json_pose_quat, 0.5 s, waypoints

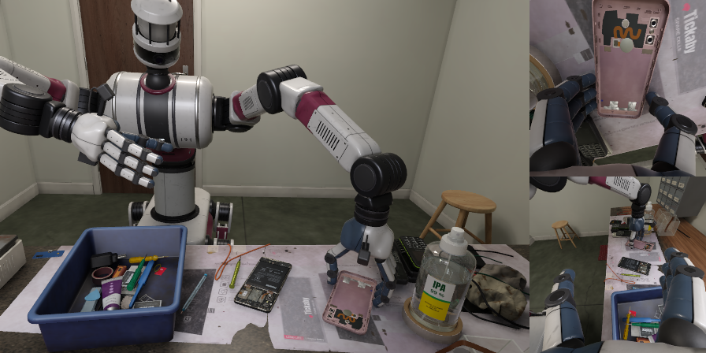R 669 77 238, 0 94 -34, 100 0 0, 126, tips 0 -75 145, 23 74 147, 0 73 147, -23 73 147. L 773 470 17, 1 1 -100, -52 -86 -1, 73, tips 0 51 145, 23 -39 146, 0 -39 146, -23 -39 146. Camera 1277 206 431, -93 12 -35, 10 99 6
{"right": {"position": [0.669, 0.077, 0.238], "rotation": [0.405, -0.580, -0.578, -0.406], "gripper": 0.126, "thumb": [0.000, -0.075, 0.145], "index": [0.023, 0.074, 0.147], "middle": [0.000, 0.073, 0.147], "ring": [-0.023, 0.073, 0.147]}, "left": {"position": [0.773, 0.470, 0.017], "rotation": [0.007, -0.964, 0.267, -0.002], "gripper": 0.073, "thumb": [0.000, 0.051, 0.145], "index": [0.023, -0.039, 0.146], "middle": [0.000, -0.039, 0.146], "ring": [-0.023, -0.039, 0.146]}}

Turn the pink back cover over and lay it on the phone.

{"right": {"position": [0.669, 0.077, 0.237], "gripper": 0.099, "thumb": [0.000, -0.058, 0.145], "index": [0.023, 0.058, 0.146], "middle": [0.000, 0.058, 0.146], "ring": [-0.023, 0.058, 0.146]}, "left": {"position": [0.768, 0.460, 0.052], "rotation": [-0.001, -0.957, 0.292, -0.005], "gripper": 0.058, "thumb": [0.000, 0.044, 0.145], "index": [0.023, -0.036, 0.146], "middle": [0.000, -0.036, 0.146], "ring": [-0.023, -0.036, 0.146]}}
